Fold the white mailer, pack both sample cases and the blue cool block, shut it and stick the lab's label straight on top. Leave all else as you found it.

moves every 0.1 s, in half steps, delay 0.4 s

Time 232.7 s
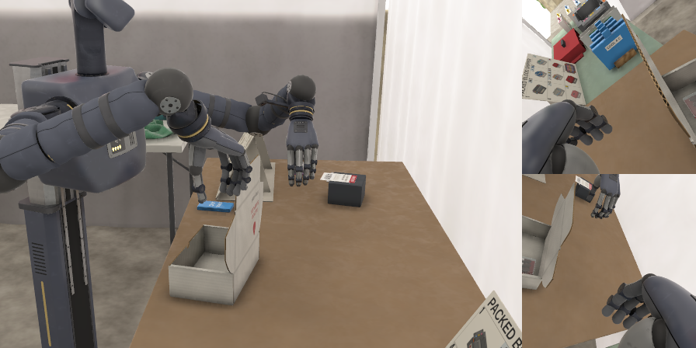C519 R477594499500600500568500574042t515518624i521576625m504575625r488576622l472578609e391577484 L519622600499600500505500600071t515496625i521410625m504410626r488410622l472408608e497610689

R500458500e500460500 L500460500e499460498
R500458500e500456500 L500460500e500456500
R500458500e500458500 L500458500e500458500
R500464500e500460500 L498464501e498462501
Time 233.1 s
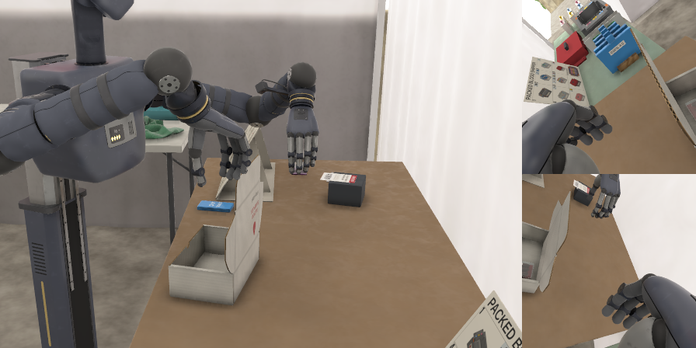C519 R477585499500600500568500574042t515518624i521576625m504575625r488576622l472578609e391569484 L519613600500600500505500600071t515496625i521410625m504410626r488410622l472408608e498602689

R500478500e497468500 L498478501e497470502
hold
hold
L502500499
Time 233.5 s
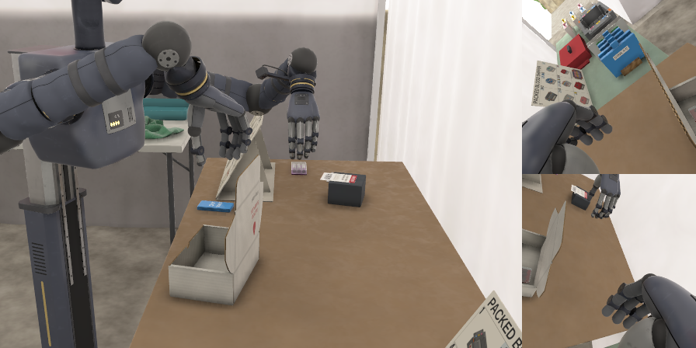C519 R477576499500600500568500574042t515518624i521576625m504575625r488576622l472578609e391560484 L519604600499600500505500600071t515496625i521410625m504410626r488410622l472408608e498593689

hold
hold
L498498501 B499500502
B494500510
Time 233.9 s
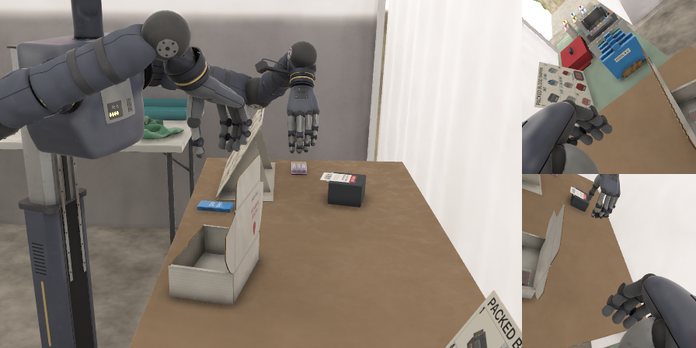C519 R477574499500600500568500574042t515518624i521576625m504575625r488576622l472578609e391556484 L519602601499600500505500600071t515496625i521410625m504410626r488410622l472408608e497589689

B487500522
R498496504 L498498504500498500500 B479499536
R496494508 L496496508 B472499548
B466498557
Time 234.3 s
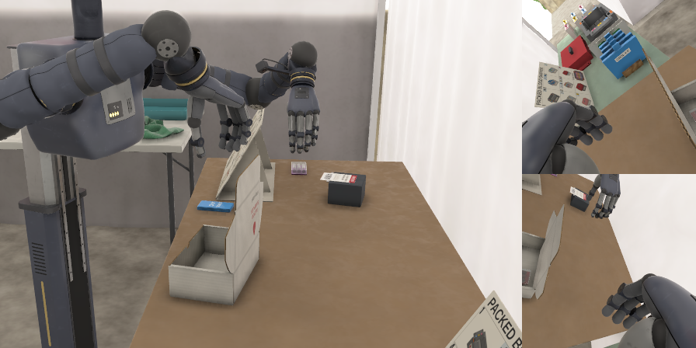C519 R477574499500600500568500574042t515518624i521576625m504575625r488576622l472578609e391556484 L519601601499600500505500600071t515496625i521410625m504410626r488410622l472408608e497589690

B462498564
R498500501 B458497571
R500500500 L497500500 B455497576
B453496579
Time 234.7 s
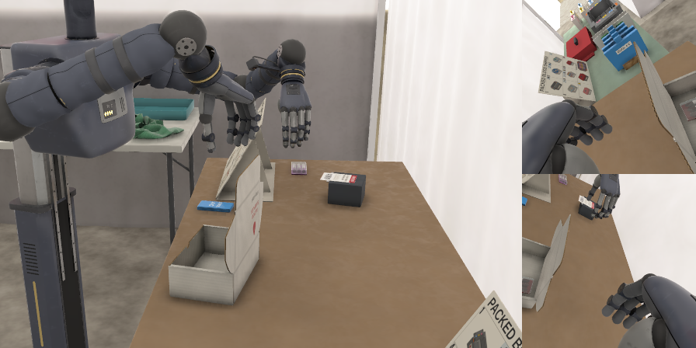C519 R480574508500600501562499578042t515518624i521576625m504575625r488576622l472578609e396556488 L515602612499600500497500600071t515496625i521410625m504410626r488410622l472408608e483589703

L497498502 B452496579
B453496577
B455497573
B459497567
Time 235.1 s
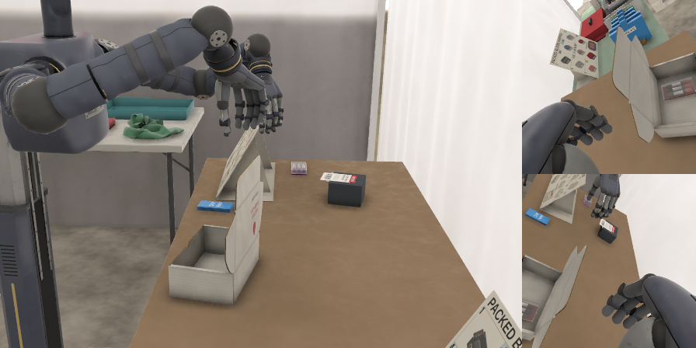C519 R485574539500600500543500590042t515518624i521576625m504575625r488576622l472578609e407556499 L495602648499600500475500597071t515496625i521410625m504410626r488410622l472408608e448589727

B463497560
L503500498 B468498552
R502502499 B474498541
L503500498 B481499530
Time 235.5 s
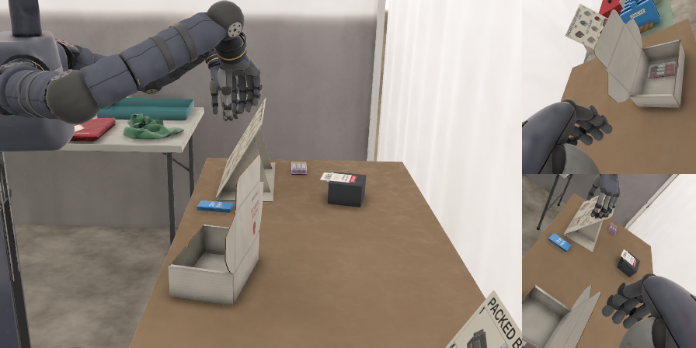C519 R483573567500600500524500597042t515518624i521576625m504575625r488576622l472578609e416556513 L471601676500600499455500589071t515496625i521410625m504410626r488410622l472408608e403589744

R504502495 B489499518
L506502495 B496499507
R505502496 L506502495 B504499506
B513499513
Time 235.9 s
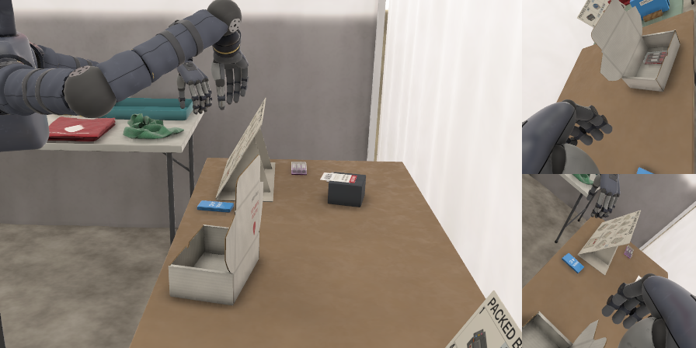C519 R476573591500600500505500600042t515518624i521576625m504575625r488576622l472578609e420556524 L444601696500600499439500580071t515496625i521410625m504410626r488410622l472408608e370589750

B522500523
R505502506 L503502508 B530500533
L503504508500500500500 B537501541
R505502506 B544501547
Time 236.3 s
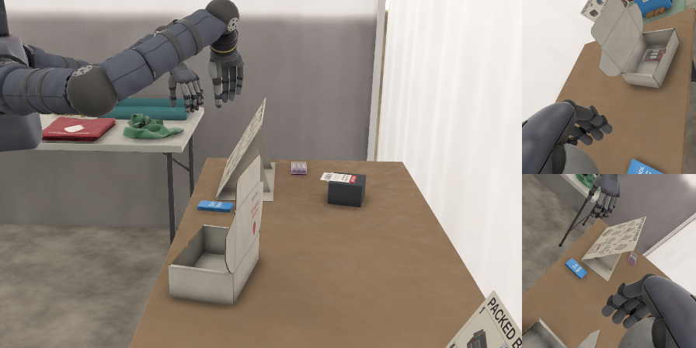C519 R475573594500600500502500600042t515518624i521576625m504575625r488576622l472578609e421556526 L439601698500600499437500578071t515496625i521410625m504410626r488410622l472408608e364589751

L502502503 B551502553
R502500503 B557503558
B562504564
B565504566
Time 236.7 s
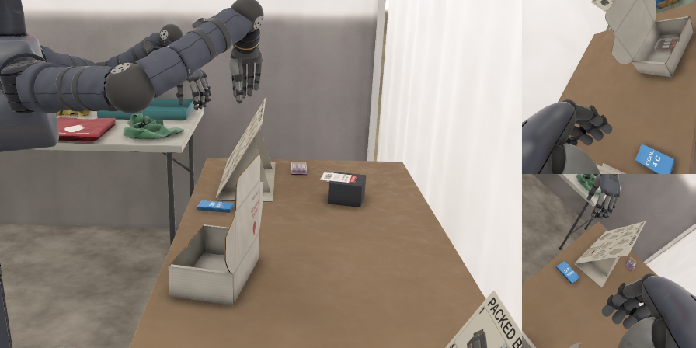C519 R488573610500600501494499600042t515518624i521576625m504575625r488576622l472578609e439556538 L445601711500600500431500573071t515496625i521410625m504410626r488410622l472408608e366589758

L499502506 B568505567
L497500502 B571505569
B572505570
B572505569
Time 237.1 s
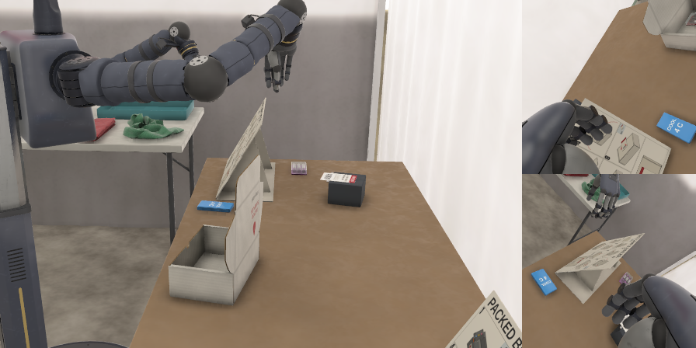C519 R510573646500600501478499598042t515518624i521576625m504575625r488576622l472578609e473556568 L451601739500600500420500561071t515496625i521410625m504410626r488410622l472408608e366589773

B570505568
B568505565
B565505561
B561504556
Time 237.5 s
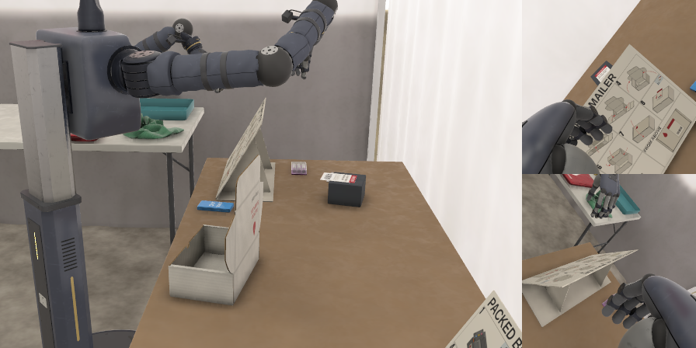C519 R530573696500600501459499591042t515518624i521576625m504575625r488576622l472578609e509556612 L453601775500600500410500543071t515496625i521410625m504410626r488410622l472408608e362589791

B556504550
B550503545
B543503539
L499498496 B536502532
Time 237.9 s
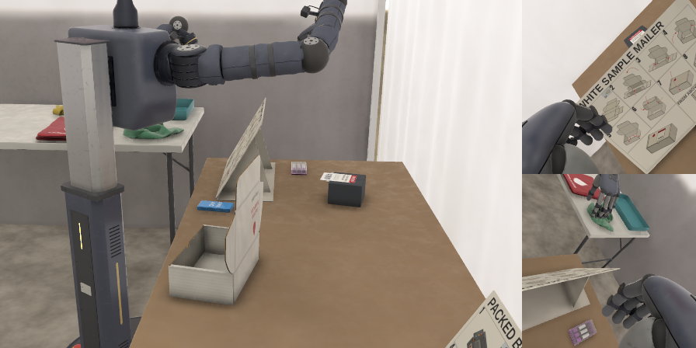C519 R538574743500600500444500583042t515518624i521576625m504575625r488576622l472578609e535556661 L448601807500600500404500527071t515496625i521410625m504410626r488410622l472408608e355589807

B528502525
R500498493 B520502517
R501498492 L501496494 B511501509
hold
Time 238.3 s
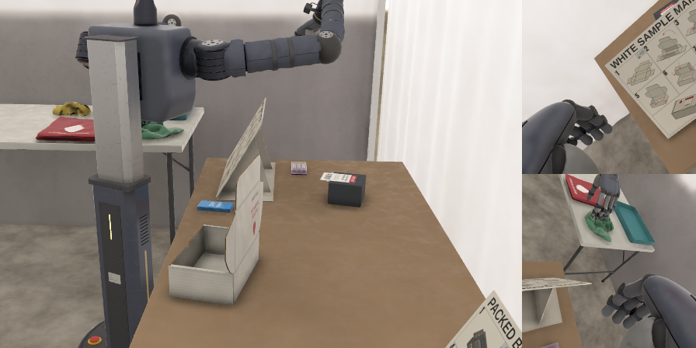C519 R538574787500600500431500572042t515518624i521576625m504575625r488576622l472578609e548556700 L439602836500600499401500510071t515496625i521410625m504410626r488410622l472408608e349589819

hold
hold
hold
hold
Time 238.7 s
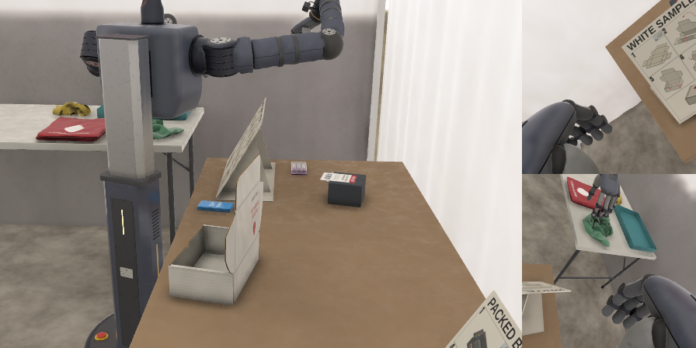C519 R537574803500600500427500568042t515518624i521576625m504575625r488576622l472578609e551556716 L435602846500600499400500505071t515496625i521410625m504410626r488410622l472408608e347589824

hold
hold
hold
hold
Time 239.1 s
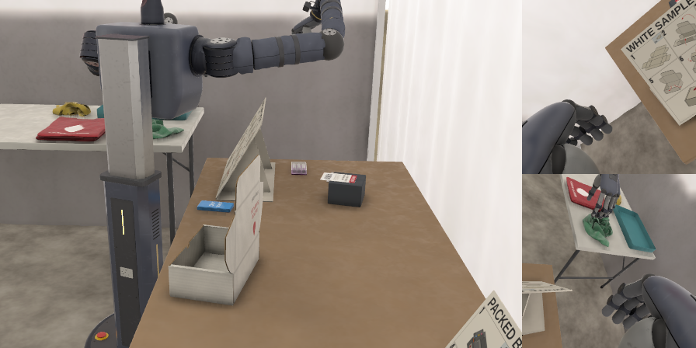C519 R537573801500600501427499568042t515518624i521576625m504575625r488576622l472578609e552556716 L436601845500600500400500505071t515496625i521410625m504410626r488410622l472408608e347589824

hold
R499530498500494500500t500497500i500502500m500503500r500502500l500503500 B500500500
R501564494500486500500t500489500i500511500m500511500r500511500l500511500
R503596490500480500500t501482500i500518500m500518500r500516500l500516498
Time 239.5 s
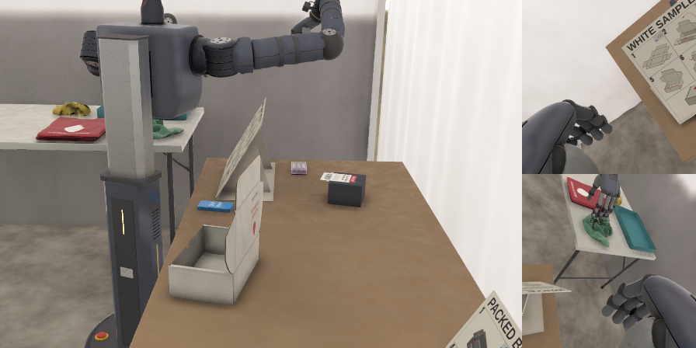C519 R537574802500600500427500568042t515518624i521576625m504575625r488576622l472578609e551556716 L436601845500600500400500505071t515496625i521410625m504410626r488410622l472408608e347589824

R503612488501476502500r500515500
R503620488501474502500e503536488
R503620488500474500500t500497500l500502499e500532497
R502620489500474500500l500502500e498538501
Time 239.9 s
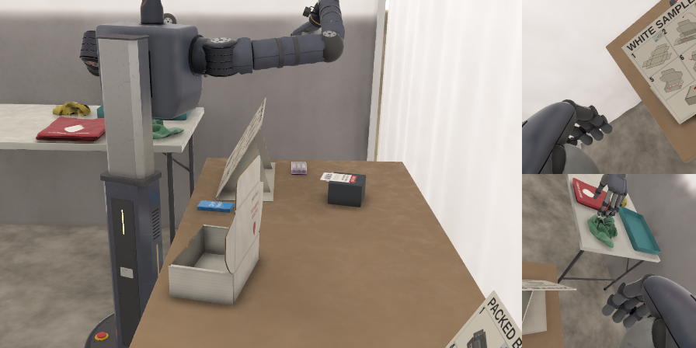C519 R537580802500600500423500564049t514515624i521579626m504579625r488579622l472582609e552559715 L435601845500600500400500505071t515496625i521410625m504410626r488410622l472408608e346589824

R502622489501474502500e497538507
R502622489501474502500
R502620489500474500500
R501620487500474500500
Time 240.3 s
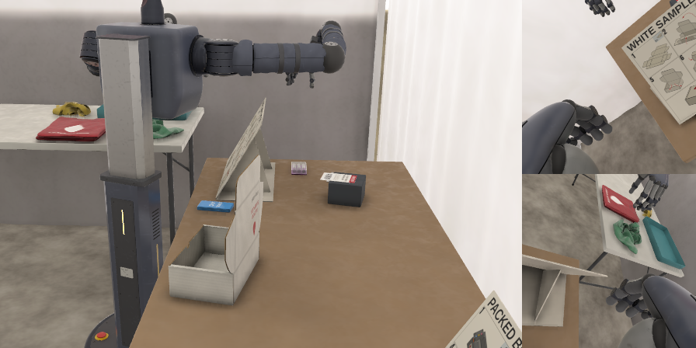C519 R538605799499600500413499549078t515500624i521594625m503593625r487594622l472594607e552567713 L436601845500600500400500505071t515496625i521410625m504410626r488410622l472408608e346589824

R501620487500474500500
R502620489500474500500e486542535
R502616489501474502500e482542540
R503596490501480502500
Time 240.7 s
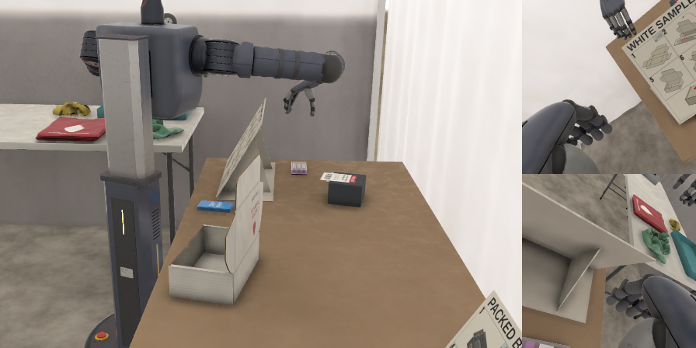C519 R538628797498600500406498534079t515500624i521594625m503594625r488594622l472595607e551576716 L436601845500600500400500505071t515496625i521410625m504410626r488410622l472408608e346589824

R500568493500486500500
R499534496502492499500
R499510498
R502500499
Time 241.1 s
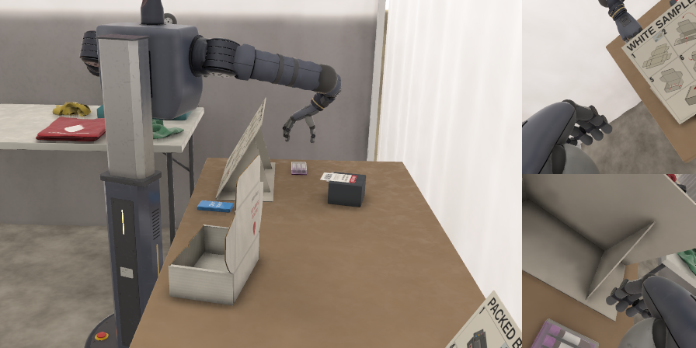C519 R538657795497600500401497512079t515500625i521594625m504594625r488594622l472595607e548585723 L436601845500600500400500505071t515496625i521410625m504410626r488410622l472408608e346589824

hold
R500502500
R500518500
R500538500
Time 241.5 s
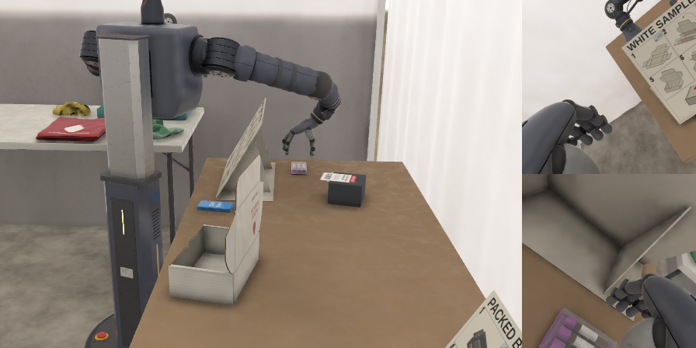C519 R538666794497600500400497505079t515500625i521594625m504594625r488594622l472595607e546590726 L436601845500600500400500505071t515496625i521410625m504410626r488410622l472408608e346589824

R500552500
R500558500
R499548498
R499534498
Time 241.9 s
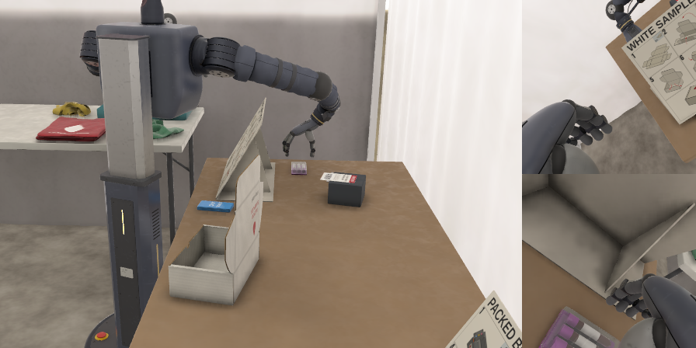C519 R538667793497600500400497506079t515500625i521594625m504594625r488594622l472595607e546590726 L436601845500600500400500505071t515496625i521410625m504410626r488410622l472408608e346589824

R500516500
hold
hold
hold
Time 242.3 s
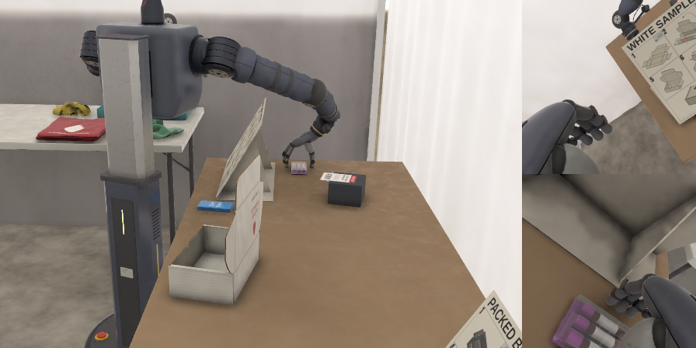C519 R538679793497600500400497506079t515500625i521594625m504594625r488594622l472595607e542596730 L436601845500600500400500505071t515496625i521410625m504410626r488410622l472408608e346589824

hold
hold
R501498502
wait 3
Rt500504500i500495500m500495500r500496500l500498501
hold
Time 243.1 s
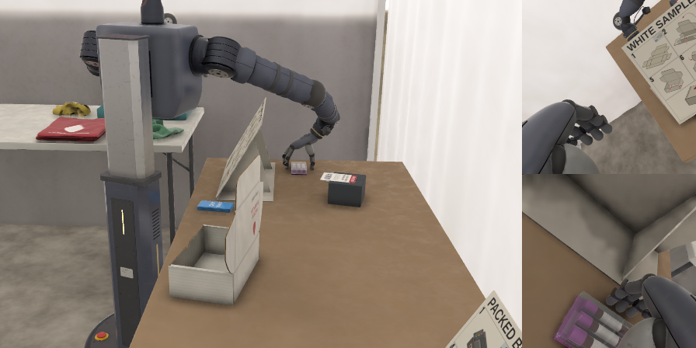C519 R539681794497600500400497506079t515500625i521594625m504594625r488594622l472595607e541598731 L436601845500600500400500505071t515496625i521410625m504410626r488410622l472408608e346589824

Rt500504500i500495500m500495500r500496500l500498501
Rt500504500i500495500m500495500r500496500l500496501
Rt500504500i500495500m500495500r500496500l500496501
Rt500504500i500495500m500495500r500496500l500495501
Rt500504500i500495500m500495500r500496500l500493501
Rt500504500i500495500m500495500r500496500l500493500
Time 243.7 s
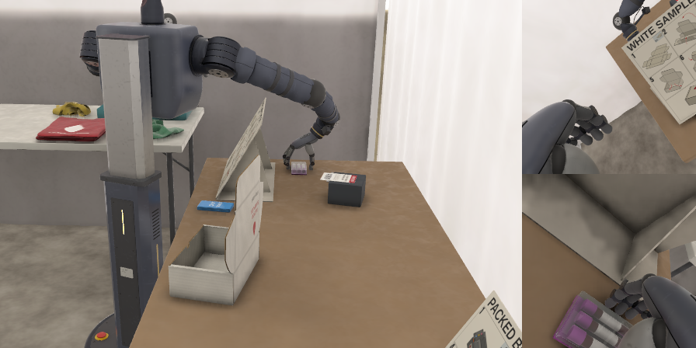C519 R539681794497600500400497506071t515503624i521589625m504589625r488590622l472594608e541598731 L436601845500600500400500505071t515496625i521410625m504410626r488410622l472408608e346589824

Rt500504500i500495500m500495500r500495500l500495500
Rt500504500i500495500m500495500r500495500l500496500
Rt500503500i500499500m501500500r500493500l500495500
Rt500510499i500496499m500499499
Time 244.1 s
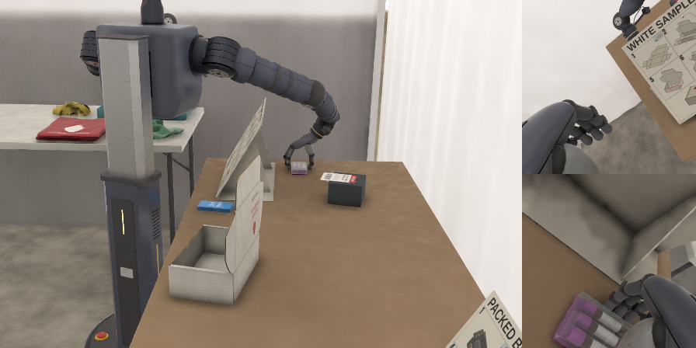C519 R539681794497600500400497506060t515508625i521583625m504583625r488585622l472587609e541598731 L436601845500600500400500505071t515496625i521410625m504410626r488410622l472408608e346589824

Rt500517498i500493499m500497499r500498499
Rt500519498i500492499m500496499r500498499
R499488498t500519498i499490499m500494499l500498500
R499470498e513478491
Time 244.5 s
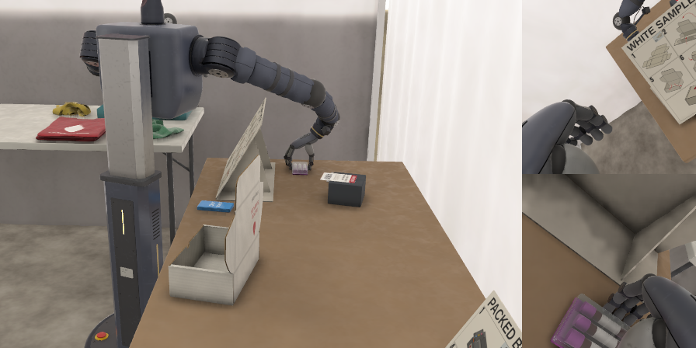C519 R539681794497600500400497506055t515509625i521579626m504579626r488579622l472580609e541598731 L436601845500600500400500505071t515496625i521410625m504410626r488410622l472408608e346589824

R500442500
R500414500i500490499
R500406500
R500422500
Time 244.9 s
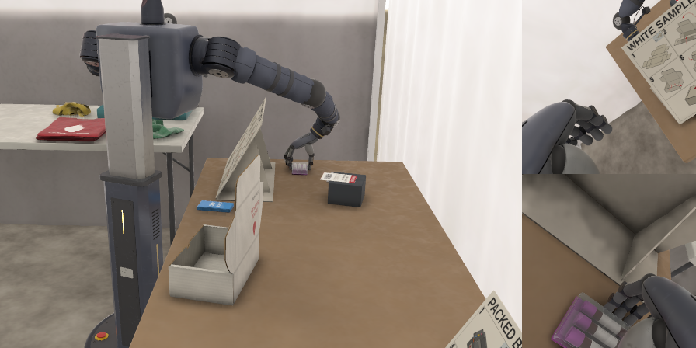C519 R539680793497600500400497506053t516511624i521579625m504580625r487579622l473577609e542597730 L436601845500600500400500505071t515496625i521410625m504410626r488410622l472408608e346589824

R500452500
R500480500
R500496500
hold
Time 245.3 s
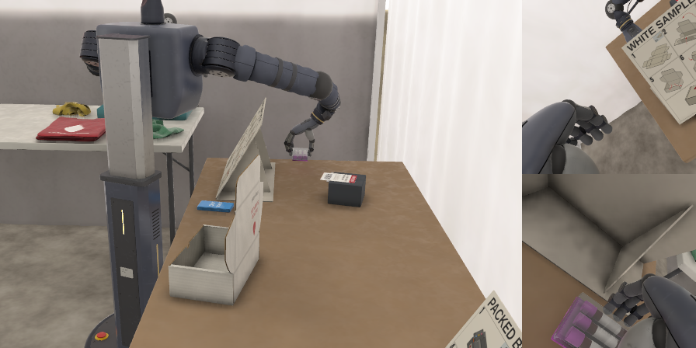C519 R539664794497600501400497506053t516511624i521579625m504579625r487579621l473576609e546589725 L436601845500600500400500505071t515496625i521410625m504410626r488410622l472408608e346589824

hold
hold
R508474521499506498500
R516446543499516498500e500476524
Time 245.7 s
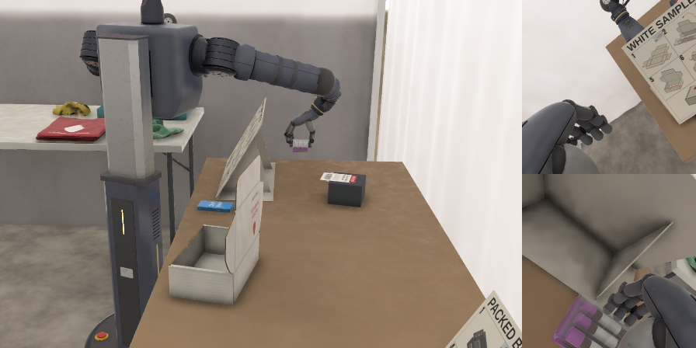C519 R539658793497600500400497506053t516511624i521579625m504579625r487579621l473576609e547587724 L436601845500600500400500505071t515496625i521410625m504410626r488410622l472408608e346589824

R511416556500524500500e503466525
R497400554500528500500t499518498e505462511
R468388535499528498500e511458485
R441384513499530498500e518454463
R428382503500530497500e517454458
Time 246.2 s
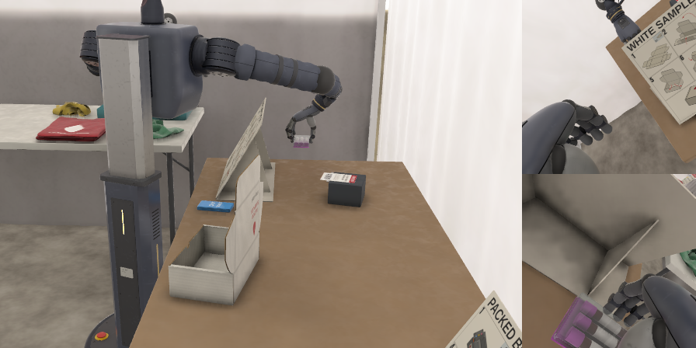C519 R540653798498600500401498511053t516511624i521579625m504579625r487579621l473576609e547584726 L436601845500600500400500505071t515496625i521410625m504410626r488410622l472408608e346589824

R426382499500530500500e512456462
R425382502500530500500e508456477
R427388501500530500500
R428402485498532501500
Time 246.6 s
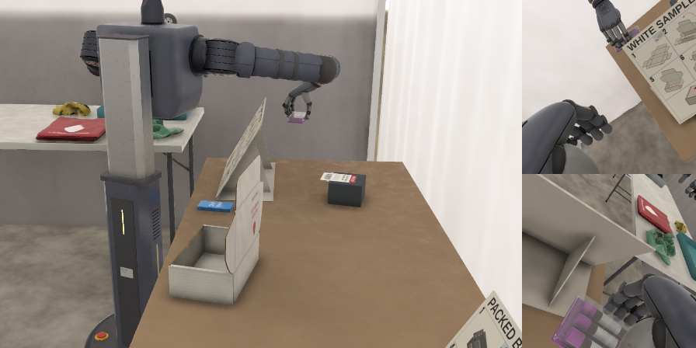C519 R534630806498600500405499532053t515511624i521579625m504579625r487579621l473576609e550576724 L436601845500600500400500505071t515496625i521410625m504410626r488410622l472408608e346589824

R434418466498532501500
R450454447500526500500
R466484443500518500500
R485500462498510501500
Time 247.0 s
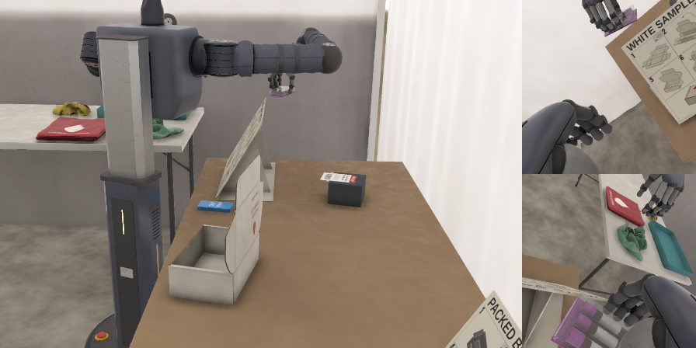C519 R520608806500600501413500549053t515511624i521579625m504579625r487579621l473576609e552566719 L436601845500600500400500505071t515496625i521410625m504410626r488410622l472408608e347590824

hold
hold
R500500503
hold
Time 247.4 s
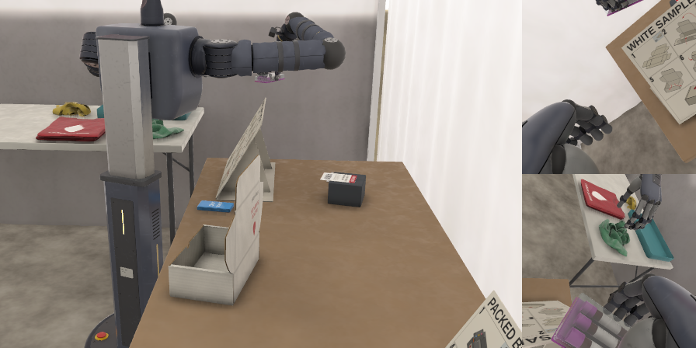C519 R507594796500600501426500567053t515511624i521579625m504579625r487579621l473576609e553563709 L435601845500600500400500505071t515496625i521410625m504410626r488410622l472408608e347590824

B499500497
B496500491
B492500483
B489500476
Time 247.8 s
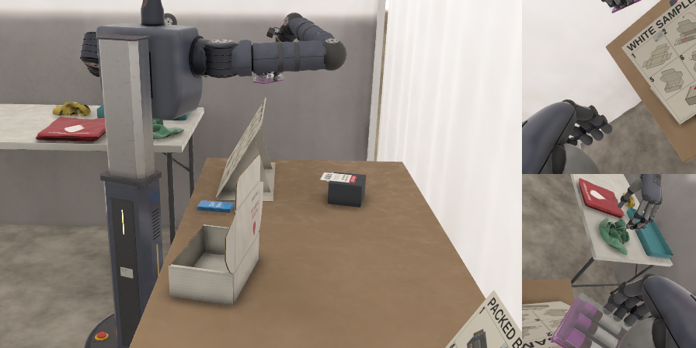C519 R507595795500600500427500568053t515511624i521579625m504579625r487579621l473576609e553563708 L436601845500600500400500505071t515496625i521410625m504410626r488410622l472408608e347590824

L501498494 B487500469
R499498496 B484501463
B481501457
R500500497 L502498499 B478501452
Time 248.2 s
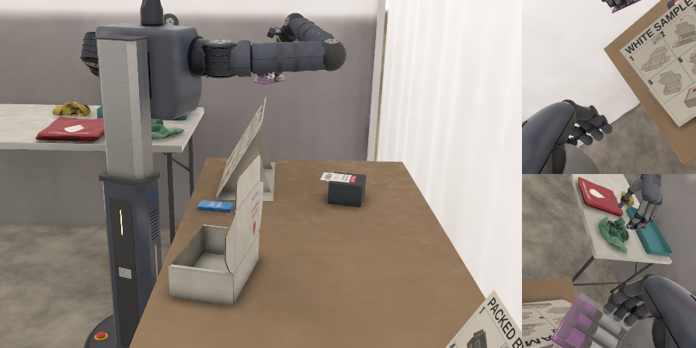C519 R508595792500600500428500569053t515511624i521579625m504579625r487579621l473576609e552563703 L437601844500600500400500506071t515496625i521410625m504410626r488410622l472408608e349590824

R499498496 B476501447
B474501441
B472502436
L499500498 B470502431
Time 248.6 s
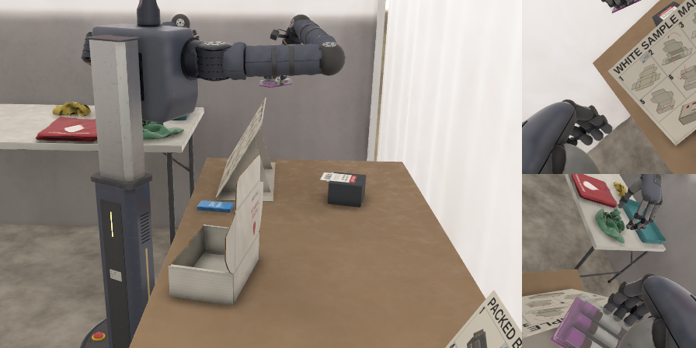C519 R514595774500600500436500577053t515511624i521579625m504579625r487579621l473576609e548563681 L450601833500600500402500518071t515496625i521410625m504410626r488410622l472408608e359590824

B468502428
R499498498 B466502425
B465503421
L499498498 B464503417
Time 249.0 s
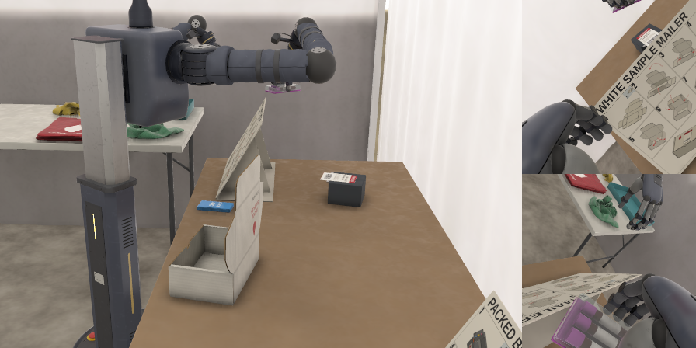C519 R518595749500600500448500586053t515511624i521579625m504579625r487579621l473576609e536563648 L464601818500600500405500532071t515496625i521410625m504410626r488410622l472408608e375590822

B463503417
R499500498 B463503417
B462503415
B462503414
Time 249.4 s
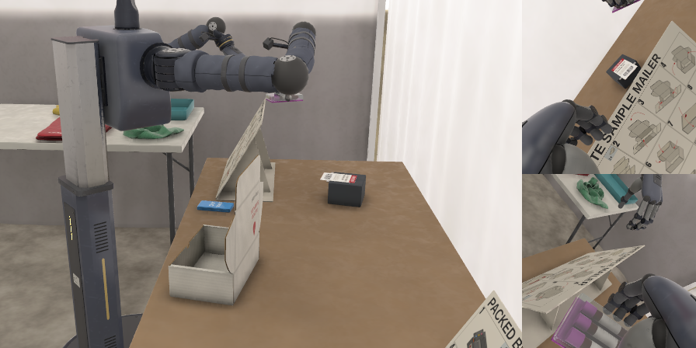C519 R517595708500600500471500596053t515511624i521579625m504579625r487579621l473576609e512563610 L481601788500600500416500555071t515496625i521410625m504410626r488410622l472408608e394590815

B462503415
B463503415
B464503417
B465503419
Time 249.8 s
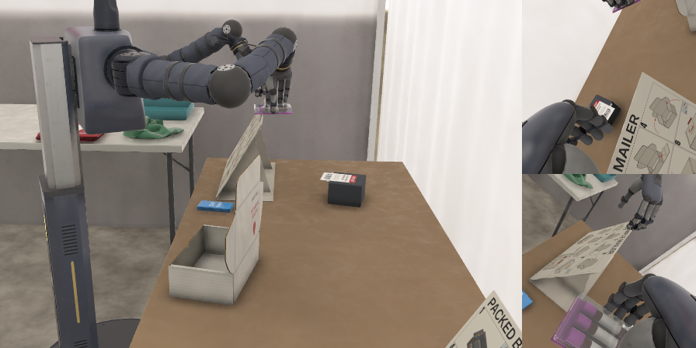C519 R505595667500600500496500600053t515511624i521579625m504579625r487579621l473576609e475563574 L491601753500600500433500574071t515496625i521410625m504410626r488410622l472408608e413590802

B465503423
B467503426
B468503429
R500498503 L500500503 B470503433
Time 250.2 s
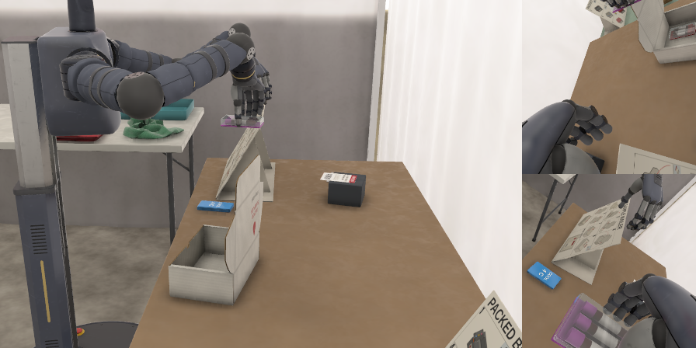C519 R483595631500600500522500598053t515511624i521579625m504579625r487579621l473576609e431563548 L491601718500600500454500589071t515496625i521410625m504410626r488410622l472408608e428590784

B472503439
B475502445
R502500503 B477502450
B480502454
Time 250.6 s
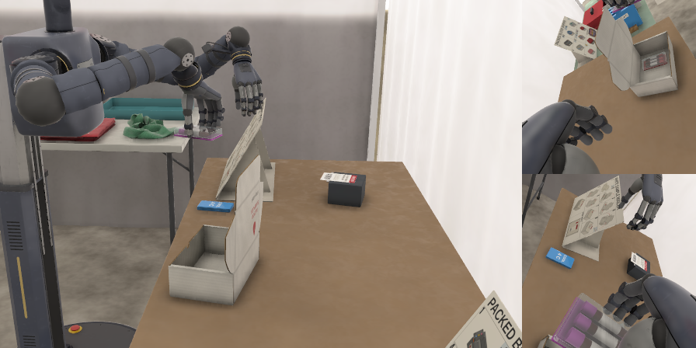C519 R456595604500600500543500590053t515511624i521579625m504579625r487579621l473576609e387563535 L484601687500600500475500597071t515496625i521410625m504410626r488410622l472408608e438590766

B482502459
L501500502 B485502467
B488502473
R502498503 B491501479
